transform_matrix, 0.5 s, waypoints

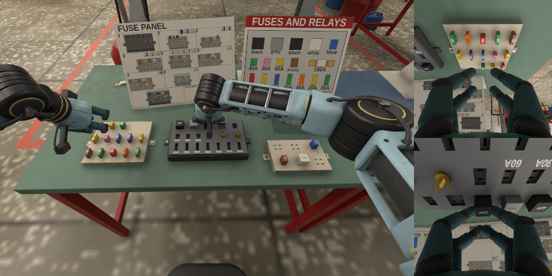R 595 -3 72, 50 2 -86, -3 100 1, 21, tips 18 -18 129, 19 19 130, -19 5 126, -19 -5 126. L 480 309 158, 50 0 -87, -1 100 0, 23, tips 19 20 131, 19 -19 131, -19 -19 131, -19 20 131. Base. Head 0 52. Camera 128 2 540, 62 0 -78, 0 -100 0
right matrix: -0.863 -0.026 0.504 0.595 -0.018 1.000 0.022 -0.003 -0.504 0.010 -0.864 0.072; gripper: 0.021; thumb: 0.018 -0.018 0.129; index: 0.019 0.019 0.130; middle: -0.019 0.005 0.126; ring: -0.019 -0.005 0.126
left matrix: -0.867 -0.008 0.498 0.480 -0.007 1.000 0.002 0.309 -0.498 -0.002 -0.867 0.158; gripper: 0.023; thumb: 0.019 0.020 0.131; index: 0.019 -0.019 0.131; middle: -0.019 -0.019 0.131; ring: -0.019 0.020 0.131
base: 0.000 0.000 0.000
head: -0.001 0.899

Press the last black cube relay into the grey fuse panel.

right matrix: -0.863 -0.027 0.504 0.595 -0.019 1.000 0.021 -0.003 -0.504 0.009 -0.864 0.055; gripper: 0.006; thumb: 0.018 0.009 0.116; index: 0.019 -0.022 0.104; middle: -0.019 -0.021 0.106; ring: -0.019 0.021 0.106
left matrix: -0.867 -0.007 0.498 0.480 -0.007 1.000 0.003 0.309 -0.498 0.000 -0.867 0.159; gripper: 0.024; thumb: 0.019 0.021 0.131; index: 0.019 -0.020 0.131; middle: -0.019 -0.020 0.131
